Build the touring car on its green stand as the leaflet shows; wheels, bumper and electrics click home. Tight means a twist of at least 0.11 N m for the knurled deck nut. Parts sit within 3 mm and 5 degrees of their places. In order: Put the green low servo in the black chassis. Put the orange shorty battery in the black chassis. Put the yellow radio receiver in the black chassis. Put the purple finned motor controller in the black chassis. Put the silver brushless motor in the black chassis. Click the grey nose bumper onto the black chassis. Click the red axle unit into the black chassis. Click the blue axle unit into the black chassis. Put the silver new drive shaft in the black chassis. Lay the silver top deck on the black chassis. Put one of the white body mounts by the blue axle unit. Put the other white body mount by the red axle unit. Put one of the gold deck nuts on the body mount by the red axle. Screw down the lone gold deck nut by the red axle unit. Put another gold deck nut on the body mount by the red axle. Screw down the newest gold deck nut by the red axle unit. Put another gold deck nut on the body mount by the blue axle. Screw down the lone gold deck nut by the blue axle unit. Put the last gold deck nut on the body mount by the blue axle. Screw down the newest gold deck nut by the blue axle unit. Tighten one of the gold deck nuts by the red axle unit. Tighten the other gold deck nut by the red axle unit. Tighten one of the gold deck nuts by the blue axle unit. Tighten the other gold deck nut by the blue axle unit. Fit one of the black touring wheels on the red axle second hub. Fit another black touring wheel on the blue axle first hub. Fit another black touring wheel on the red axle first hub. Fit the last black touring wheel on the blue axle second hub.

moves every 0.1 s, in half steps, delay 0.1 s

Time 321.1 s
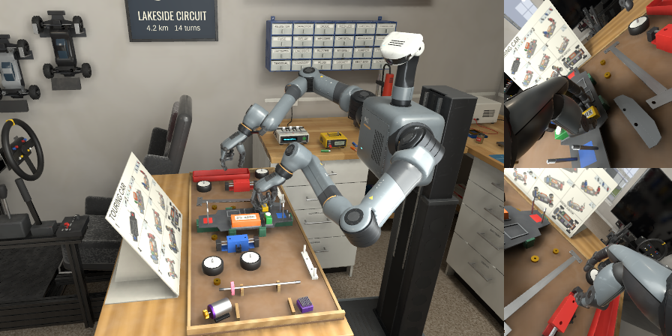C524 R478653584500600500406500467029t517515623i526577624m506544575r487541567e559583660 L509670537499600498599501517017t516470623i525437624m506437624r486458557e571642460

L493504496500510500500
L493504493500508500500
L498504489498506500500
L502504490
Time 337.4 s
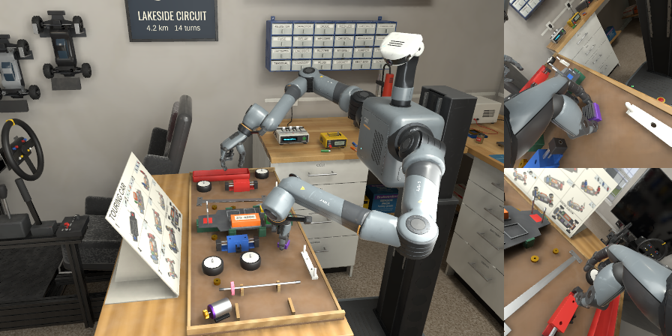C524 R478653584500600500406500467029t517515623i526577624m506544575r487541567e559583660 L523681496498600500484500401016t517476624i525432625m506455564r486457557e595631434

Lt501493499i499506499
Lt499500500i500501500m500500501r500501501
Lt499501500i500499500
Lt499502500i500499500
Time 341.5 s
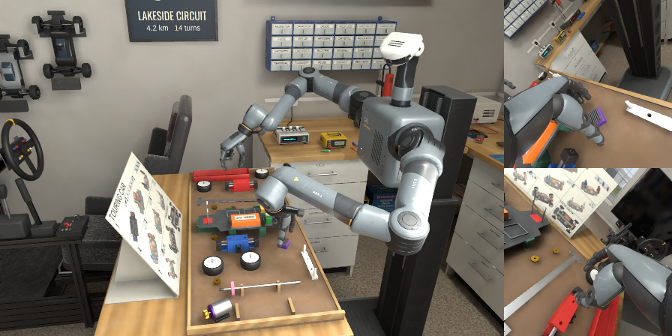C524 R478653584500600500406500467029t517515623i526577624m506544575r487541567e559583660 L524674496499600499463499407069t517497626i527413625m506411625r487460566e590629435

L500506500t500498498i500504500m500505500
L500506500t500492499i500502500m500504500
L500504500t500499500i500501500m500501500
L500504502t500495500i500504499m500505499
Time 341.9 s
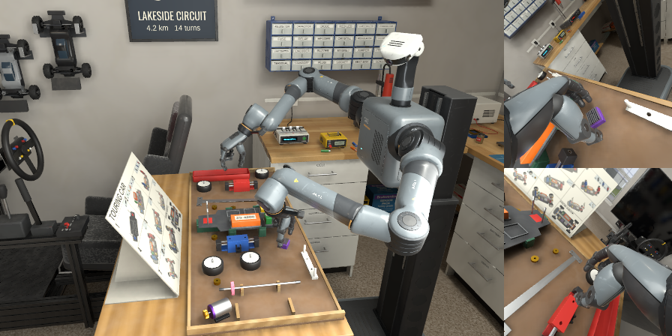C524 R478653584500600500406500467029t517515623i526577624m506544575r487541567e559583660 L524675496499600499463499407057t517492623i527420625m506419625r487460566e590630435

L500504502i500501500m500501500
L500504500t500495500
L500506500t500495500
L500506500t500494500i500503500m500503500
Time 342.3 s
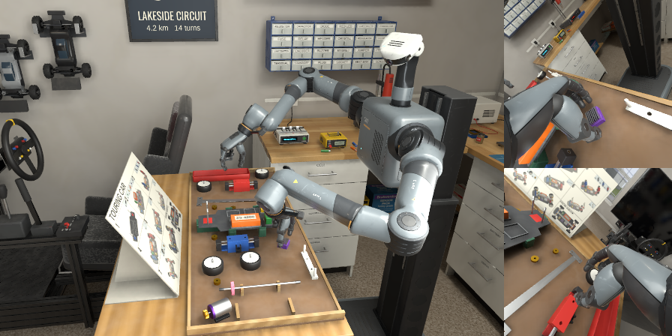C524 R478653584500600500406500467029t517515623i526577624m506544575r487541567e559583660 L524676496499600499463499407052t517489624i526421625m506421624r487460566e590630436

L500506500t500498500i500501500m500499500
L500514500t500499500m500499500e500498500
L500520500i500499500
L500514500i500499500
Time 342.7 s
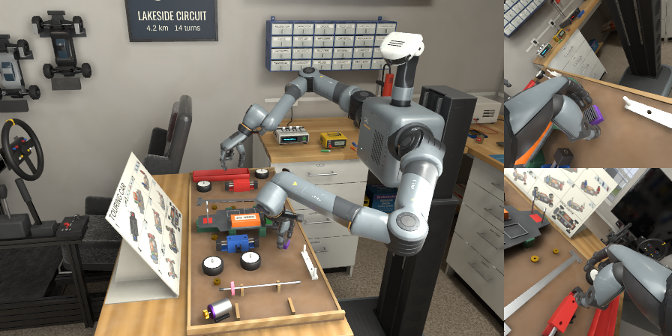C524 R478653584500600500406500467029t517515623i526577624m506544575r487541567e559583660 L524679496500600499463499407048t517486624i526422625m506421625r487460566e590630436

L500506500
hold
Lt500497500i500503500m500503500
Lt500492500i499509500m500508500
Lt500488500i499511500m500512500
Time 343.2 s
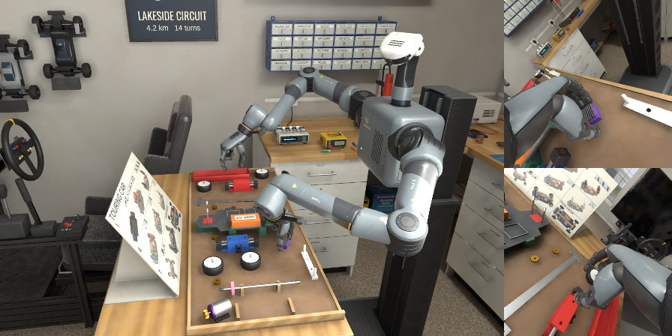C524 R478653584500600500406500467029t517515623i526577624m506544575r487541567e559583660 L524680496499600499463499407048t517485624i526422625m506421625r487460566e590631436

Lt500495500i500502500m500502500
Lt499500500i500502500m500501500
Lt500498499i500503499m500502499
Lt500490498i499508499m500507499r500500498
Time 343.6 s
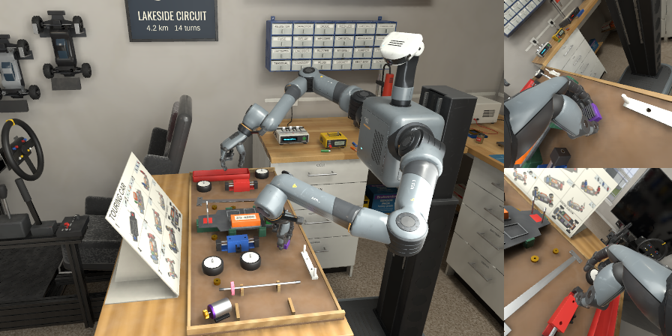C524 R478653584500600500406500467029t517515623i526577624m506544575r487541567e559583660 L524680496499600499463499407034t517478624i526428625m506428625r487460566e590631436

Lt501483496i499510498m500509497r500500497
Lt502482496i499510498m500509498
Lt502482496r500500497
Li499510498r500500497
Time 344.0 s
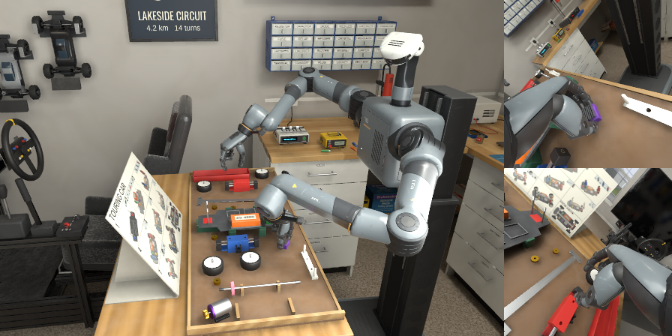C524 R478653584500600500406500467029t517515623i526577624m506544575r487541567e559583660 L524680496499600499463499407029t516477623i525432625m506431624r487460564e590631436

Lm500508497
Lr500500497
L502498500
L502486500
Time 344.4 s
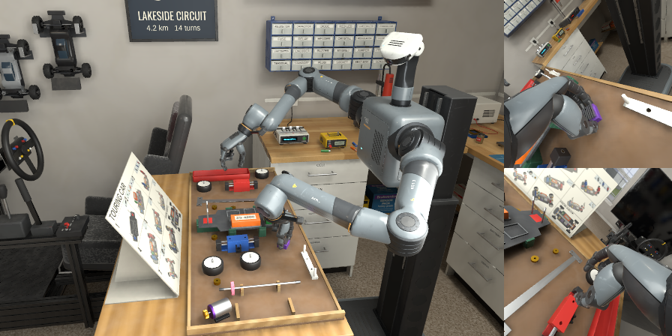C524 R478653584500600500406500467029t517515623i526577624m506544575r487541567e559583660 L524680496499600499463499407029t516477623i525432625m506431624r487460560e590631436

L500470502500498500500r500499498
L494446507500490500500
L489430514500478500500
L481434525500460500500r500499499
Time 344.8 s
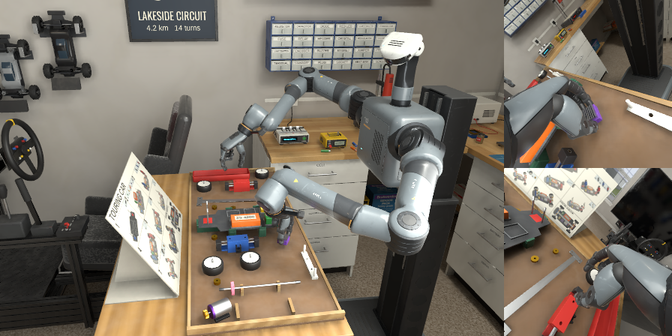C524 R478653584500600500406500467029t517515623i526577624m506544575r487541567e559583660 L523674497499600499466499406029t516477623i525432625m506432624r487459558e590629435

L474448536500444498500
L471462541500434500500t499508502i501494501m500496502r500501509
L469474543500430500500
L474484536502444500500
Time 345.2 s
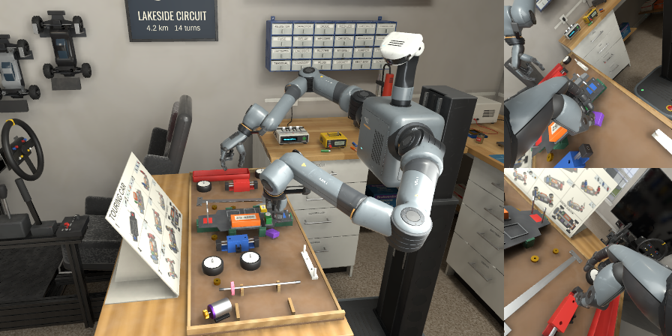C524 R478653584500600500406500467029t517515623i526577624m506544575r487541567e559583660 L518662504500600499503499400006t518462620i525440623m506438622r487459559e590626434

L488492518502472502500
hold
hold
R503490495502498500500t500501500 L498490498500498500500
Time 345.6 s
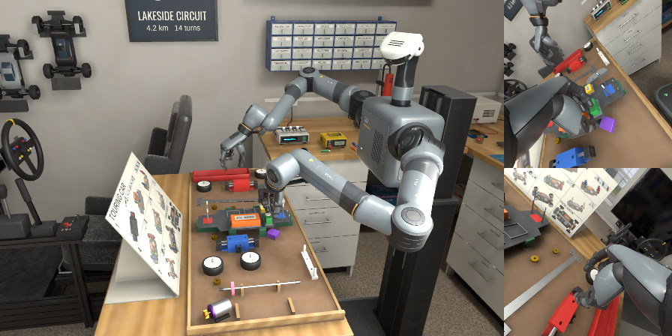C524 R478653584500600500406500467029t517515623i526577624m506544575r487541567e559583660 L515660508500600499529499404024t517473623i525433624m506433624r487460566e591626434

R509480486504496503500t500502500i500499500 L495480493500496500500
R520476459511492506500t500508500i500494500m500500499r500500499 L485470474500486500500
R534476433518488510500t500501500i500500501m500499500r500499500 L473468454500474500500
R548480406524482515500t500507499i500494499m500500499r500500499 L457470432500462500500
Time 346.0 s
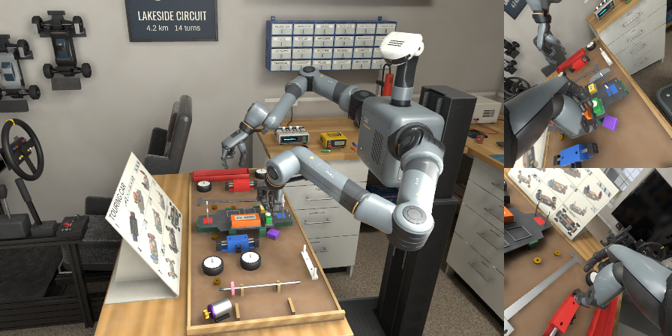C524 R480650580497600503407499464026t517517623i526576624m506544575r487541567e558582658 L513656506500600499533499406024t517474623i525433624m506433624r487460566e591624433

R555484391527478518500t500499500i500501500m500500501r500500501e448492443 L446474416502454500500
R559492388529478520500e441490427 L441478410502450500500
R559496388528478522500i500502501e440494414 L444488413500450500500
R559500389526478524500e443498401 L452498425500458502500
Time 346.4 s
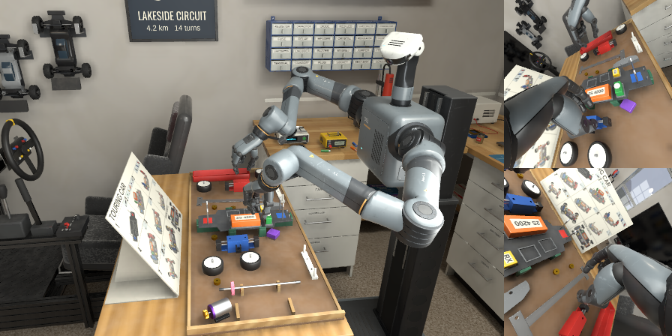C524 R491646559483596521413495450022t517520623i526574625m506544575r487540567e548580647 L503650490500600500562500421024t517474623i525433624m506433624r487460566e594620430

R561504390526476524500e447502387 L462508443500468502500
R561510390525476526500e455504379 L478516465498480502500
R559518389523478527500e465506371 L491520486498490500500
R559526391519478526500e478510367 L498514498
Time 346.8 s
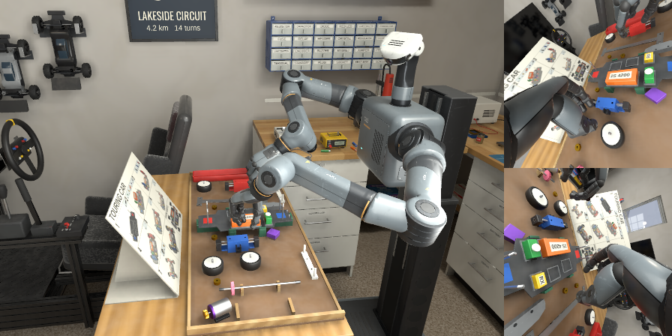C524 R503647535461586533424491435024t517519623i526574625m506544575r487540567e537580623 L494651477500600500579500439024t517474623i525433624m506433624r487460566e595619430

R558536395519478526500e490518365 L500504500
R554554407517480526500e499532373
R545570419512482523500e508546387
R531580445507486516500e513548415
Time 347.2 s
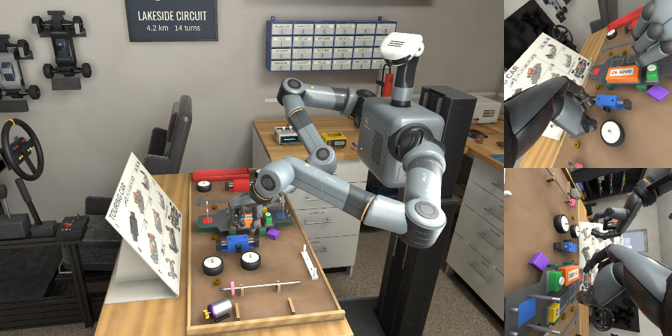C524 R515654513440571537437488423024t517519623i526574625m506544575r487540567e534585594 L494653476500600499580500440024t517474623i525433624m506433624r487460566e595620430

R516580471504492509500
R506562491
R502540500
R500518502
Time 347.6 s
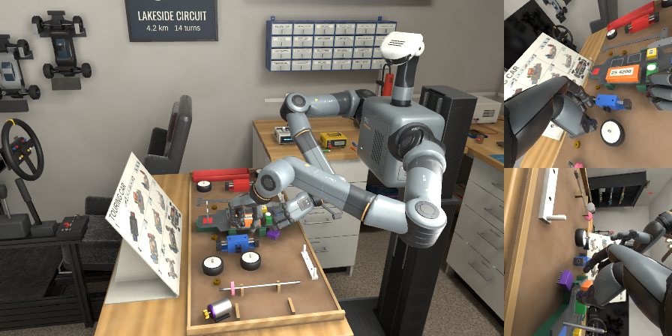C524 R520670505432564536443486419024t517519623i526574625m506544575r487540567e536594581 L494653476500600499580500440024t517474623i525433624m506433624r487460566e595620430

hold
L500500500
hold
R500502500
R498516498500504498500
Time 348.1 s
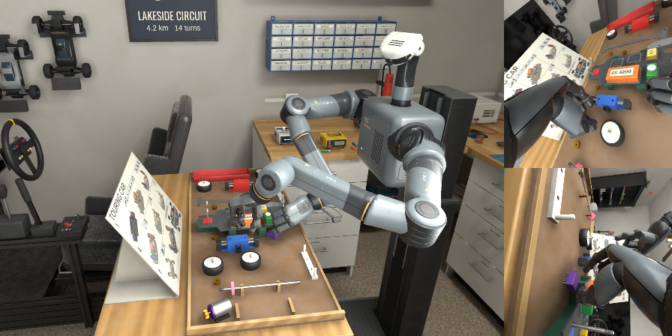C524 R520672505432565536444486419024t517519623i526574625m506544575r487540567e536596581 L494653476500600499580500440024t517474623i525433624m506433624r487460566e595620430

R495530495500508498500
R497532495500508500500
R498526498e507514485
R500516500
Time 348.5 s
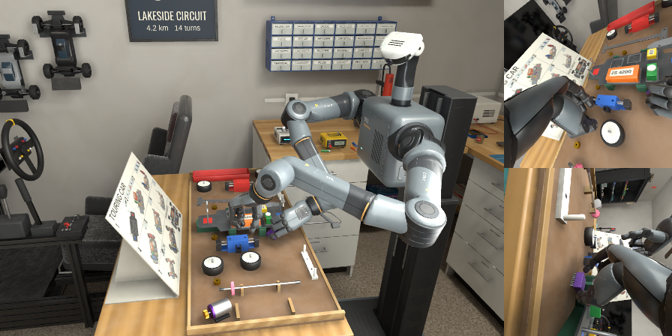C524 R519677504435565539440486421024t517519623i526574625m506544575r487540567e537600578 L494653477500600499580500440024t517474623i525433624m506433624r487460566e595620430

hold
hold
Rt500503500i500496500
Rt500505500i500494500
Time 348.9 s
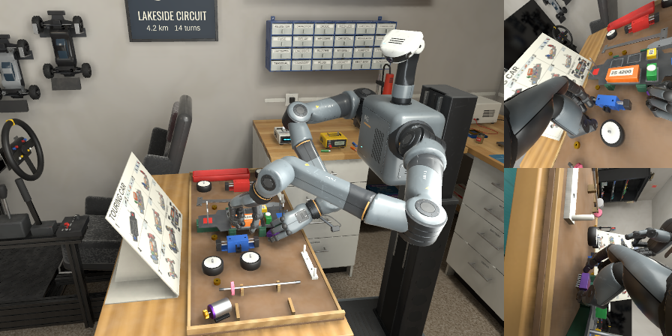C524 R519679504435565539440486421024t517519623i526574625m506544575r487540567e538601577 L494653477500600499580500440024t517474623i525433624m506433624r487460566e595619430

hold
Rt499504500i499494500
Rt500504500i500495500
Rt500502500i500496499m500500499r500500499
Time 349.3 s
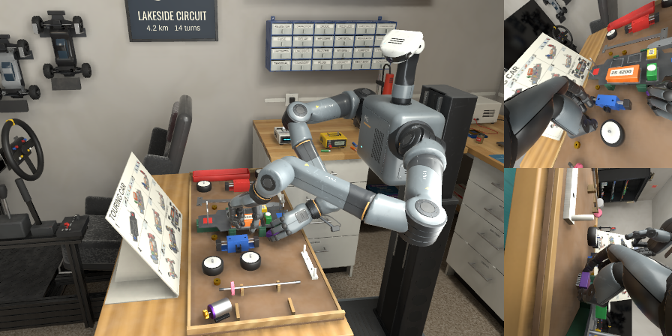C524 R519679504435565539440486421017t517523624i525569625m506544575r487540567e538601577 L494653477500600499580500440024t517474623i525433624m506433624r487460566e595619430

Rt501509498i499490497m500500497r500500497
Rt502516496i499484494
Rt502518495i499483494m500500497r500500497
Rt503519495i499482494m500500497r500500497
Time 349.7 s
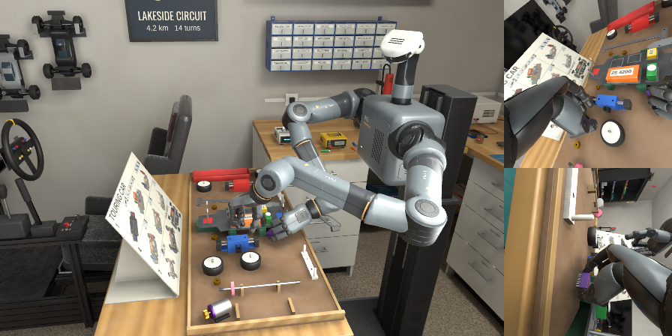C524 R519679504435565539440486421015t516524623i525566625m506544573r487540565e538601577 L494653477500600499580500440024t517474623i525433624m506433624r487460566e595619430

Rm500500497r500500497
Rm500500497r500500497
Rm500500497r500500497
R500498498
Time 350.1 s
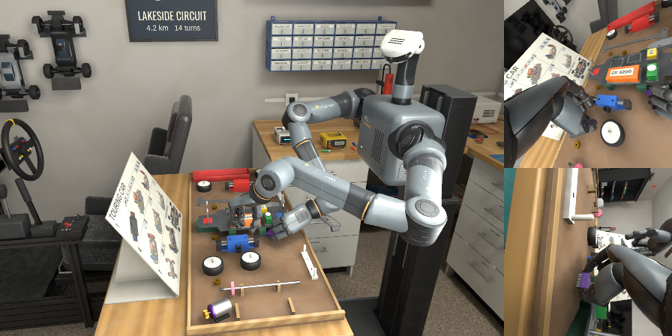C524 R519679504435565539440486421014t516524623i525566625m506544570r487540561e538601577 L494653477500600499580500440024t517474623i525433624m506433624r487460566e595619430

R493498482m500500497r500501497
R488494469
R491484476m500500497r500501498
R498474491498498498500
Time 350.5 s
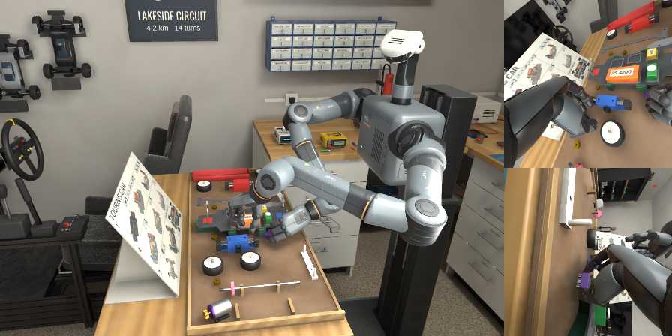C524 R517678500435565539440486421014t516524623i525566625m506544566r487541558e539601575 L494653477500600499580500440024t517474623i525433624m506433624r487460566e595619430

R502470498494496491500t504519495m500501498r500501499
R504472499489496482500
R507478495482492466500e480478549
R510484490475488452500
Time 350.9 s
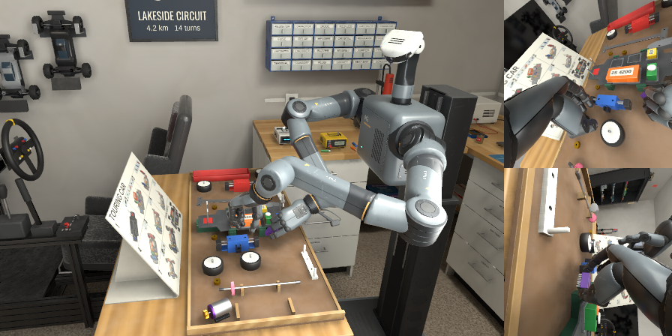C524 R518673499439571535440487421014t516524623i525566625m506545564r487542557e537598579 L494653477500600499580500440024t517474623i525433624m506433624r487460566e595619430

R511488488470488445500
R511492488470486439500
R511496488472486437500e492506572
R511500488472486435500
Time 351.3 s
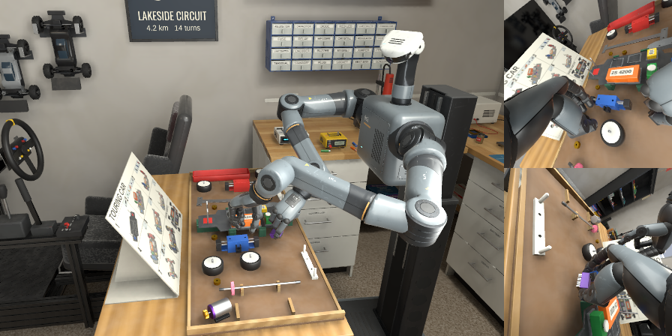C524 R521671496469594514444494417014t516524623i525566625m506545564r486542557e533597595 L494653477500600499580500440024t517474623i525433624m506433624r487460566e595619430

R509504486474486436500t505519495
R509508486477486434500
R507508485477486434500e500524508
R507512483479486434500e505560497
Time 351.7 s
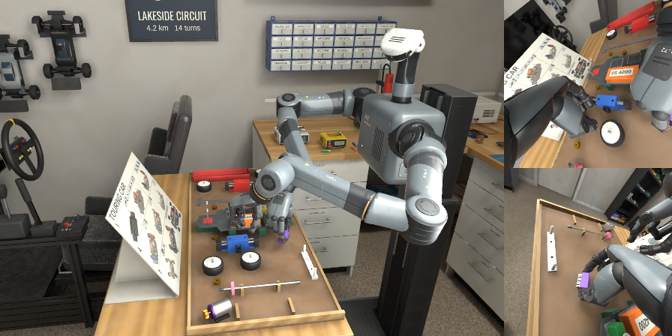C524 R525672493515599497453504412014t516524623i525566625m506545564r486542557e532599604 L494653477500600499580500440024t517474623i525433624m506433624r487460566e595618430

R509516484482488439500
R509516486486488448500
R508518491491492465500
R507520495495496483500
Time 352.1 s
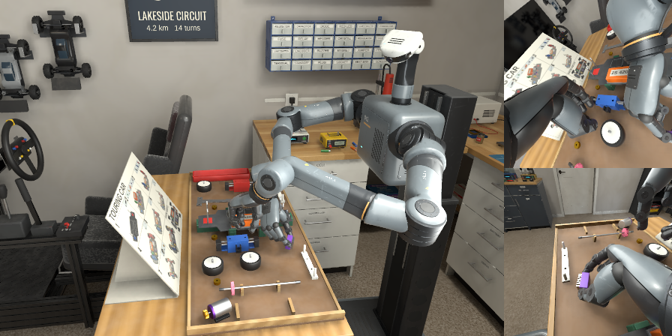C524 R527674489556582488465511407014t516524623i525566625m506545564r486542557e534613602 L494653477500600499580500440024t517474623i525433624m506433624r487460566e595619430

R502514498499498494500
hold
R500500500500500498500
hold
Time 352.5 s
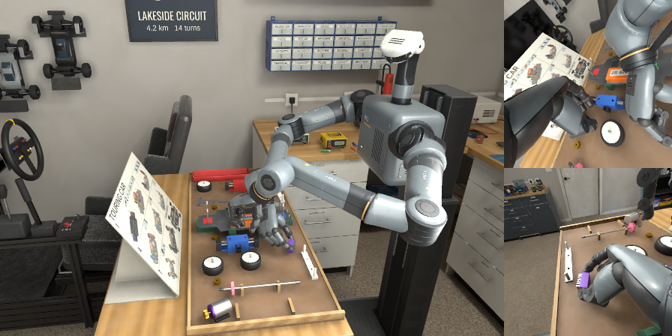C524 R528677488563576488468512406014t516524623i525566625m506545564r486542557e536618599 L494653477500600499580500440024t517474623i525433624m506433624r487460566e595619430

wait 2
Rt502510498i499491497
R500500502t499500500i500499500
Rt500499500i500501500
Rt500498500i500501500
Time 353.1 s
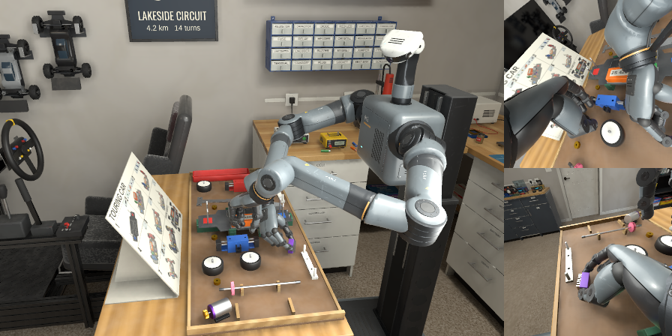C524 R528677488564576488468512406016t516523623i525567625m506545564r486542557e536618599 L494653477500600499580500440024t517474623i525433624m506433624r487460566e595619430

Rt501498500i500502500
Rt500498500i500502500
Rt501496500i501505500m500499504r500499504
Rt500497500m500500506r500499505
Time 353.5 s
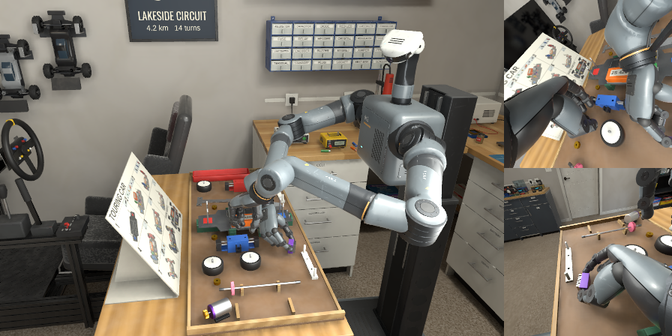C524 R528677488564576488468512406020t516521623i526570625m506545564r486542557e536618599 L494653477500600499580500440024t517474623i525433624m506433624r487460566e595619430

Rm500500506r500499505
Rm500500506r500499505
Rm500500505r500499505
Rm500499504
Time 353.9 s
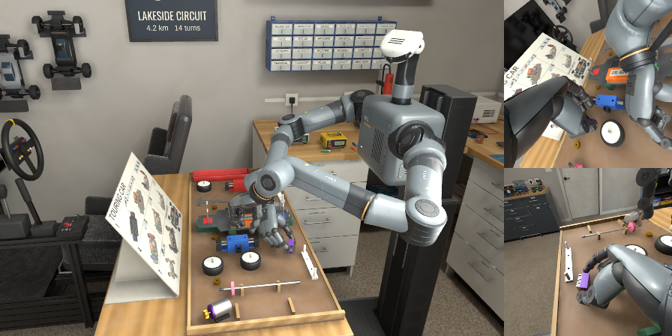C524 R528677488564576488468512406024t516518623i526574625m506544571r487541563e536618599 L494653477500600499580500440024t517474623i525433624m506433624r487460566e595619430

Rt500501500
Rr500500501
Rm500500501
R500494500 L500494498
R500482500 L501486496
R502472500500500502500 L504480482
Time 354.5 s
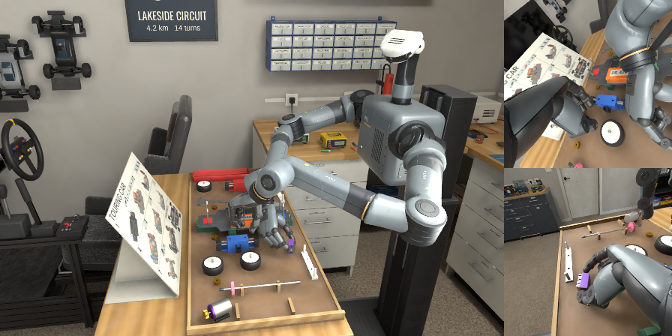C524 R528677488564576488468512406023t516519623i526574625m506544575r487540566e536618599 L494653476500600499580500440024t517474623i525433624m506433624r487460566e595618430

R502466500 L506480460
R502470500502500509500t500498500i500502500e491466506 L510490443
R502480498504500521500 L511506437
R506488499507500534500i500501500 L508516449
